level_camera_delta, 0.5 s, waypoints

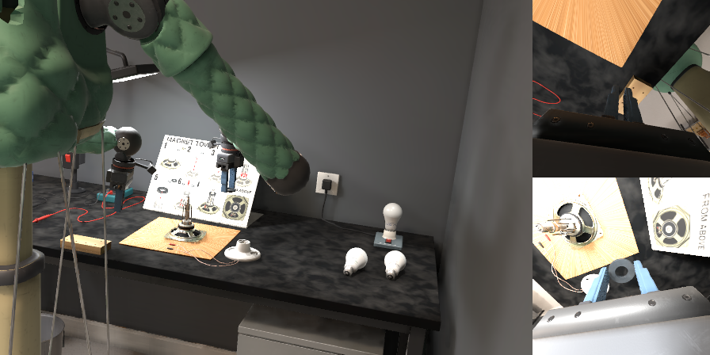R -88 492 1867, 0 100 1, 41 -1 91, 45. L -412 537 1689, -10 100 0, 2 0 -100, 10. Base. Camera 659, 2 23 97, 100 -8 0

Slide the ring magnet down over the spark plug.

R367487438499500500490 L499500500500500500501 B500500500
